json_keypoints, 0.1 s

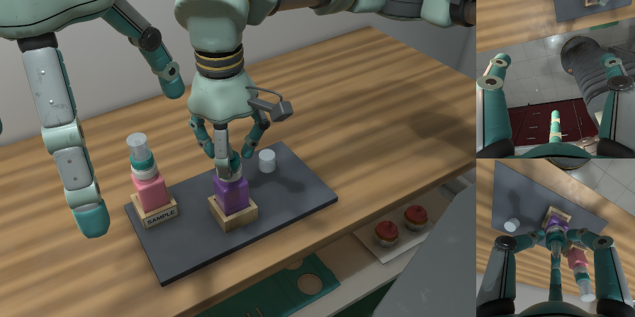R 508 -59 144, 0 0 -100, 39 92 0, 41, tips 0 -28 146, 25 14 146, -25 14 147. L 415 166 377, 0 0 -100, 0 -100 0, 142, tips 0 82 147, 71 -41 147, -71 -41 147. Base. Camera 165 262 562, 53 -52 -67, -74 -67 -5
{"right": {"points": [507.9, -59.3, 264.5, 495.9, -87.4, 144.5, 519.5, -31.2, 144.4], "thumb": [0.0, -28.2, 146.3], "index": [24.9, 14.1, 146.4], "middle": [-24.8, 14.4, 146.9]}, "left": {"points": [415.0, 166.3, 497.0, 414.8, 85.1, 377.1, 414.6, 247.2, 377.0], "thumb": [0.0, 82.0, 146.6], "index": [71.1, -41.0, 146.5], "middle": [-71.1, -41.0, 146.5]}, "base": [0.0, 0.0, 0.000]}

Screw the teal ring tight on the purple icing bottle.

{"right": {"points": [507.4, -59.5, 265.2, 513.9, -89.2, 145.2, 500.4, -29.9, 145.2], "index": [25.1, 14.1, 146.4], "middle": [-24.3, 14.3, 146.9]}, "left": {"points": [415.0, 166.3, 497.0, 414.8, 85.3, 377.0, 414.7, 247.4, 377.1]}, "base": [0.3, 0.1, 0.000]}
